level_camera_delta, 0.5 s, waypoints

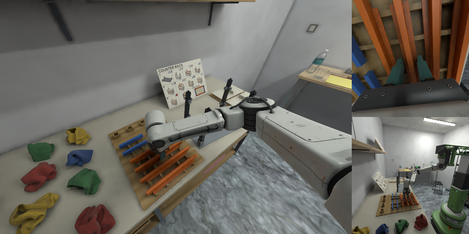R -77 546 317, 0 100 0, 62 0 -79, 34. Base. Head -37 43. Camera 595, 0 68 73, 100 0 0

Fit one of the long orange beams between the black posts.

R500506499500500500466 B500500500 E500499
